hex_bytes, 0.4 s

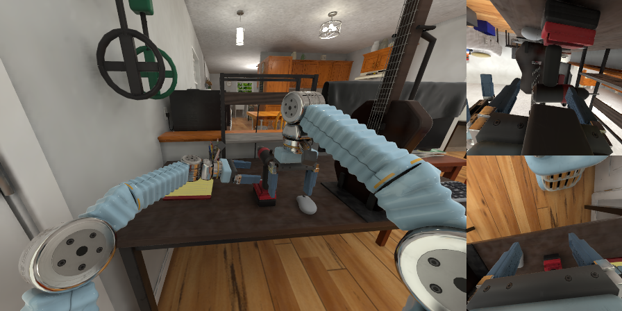R 159 245 376, 0 100 0, -100 0 -9, 94. L 70 264 530, 96 18 23, -22 -8 97, 94. Camera 429, 0 35 94, 100 0 0

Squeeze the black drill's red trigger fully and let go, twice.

80080080080080080000080B84B8367D27C574E000
